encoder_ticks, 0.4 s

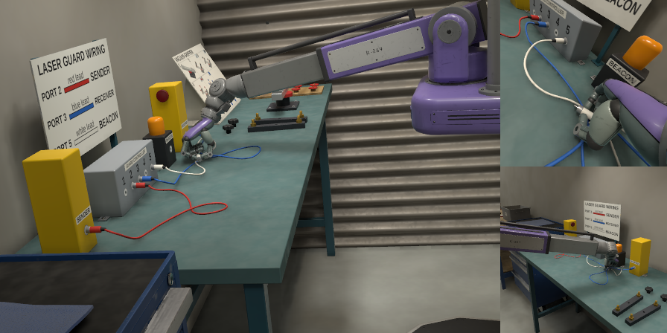R joints 9 77 236 39 -63 -54, 796 8 1, -14 20 -97, 81 58 0, 0, tips 18 36 103, 19 60 103, 7 33 80, -9 30 73, -17 31 64. Torso joints 708. Base. Camera -11 1655 527, 35 -89 -29, -94 -33 -11
2150,2929,236,2493,1332,1436,0,18,36,103,19,60,103,7,33,80,-9,30,73,-17,31,64,708,0,0,2048

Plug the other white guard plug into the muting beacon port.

2150,2949,232,2486,1315,1451,0,19,45,99,21,51,99,7,32,74,-8,28,67,-16,30,59,708,0,0,2048
